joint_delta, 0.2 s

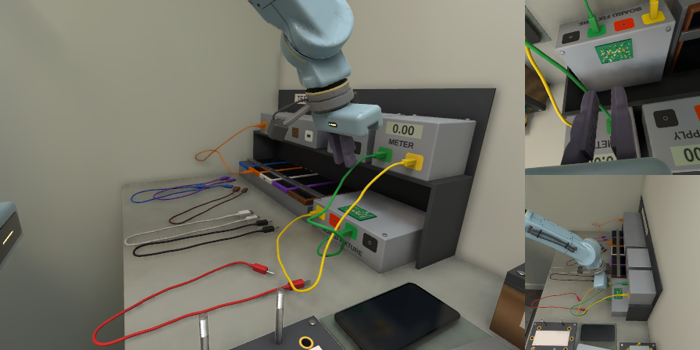R joints 21 43 19 87 -27 37 -6, 699 -96 178, 37 0 -93, 1 100 0, 14. Torso joints 574. Base. Camera 380 -433 275, 44 85 -28, 89 -45 2

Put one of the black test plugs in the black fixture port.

R457477475584504453563499 B500500500
